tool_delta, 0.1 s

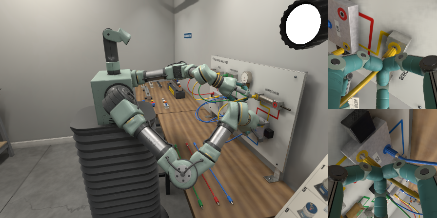R 383 385 764, 57 53 62, -82 31 49, 0, tips 0 -6 134, 7 2 136, -8 1 136. L 381 270 826, 88 46 -10, 39 -59 71, 0, tips 0 8 133, 8 -4 132, -7 -3 132. Base. Camera 610, -1 35 93, 100 4 0

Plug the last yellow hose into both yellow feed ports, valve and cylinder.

R499483514501500500530t500520480i468484462m532485463 L504514519499500500520t500480481i474515473m526514472 B500500500
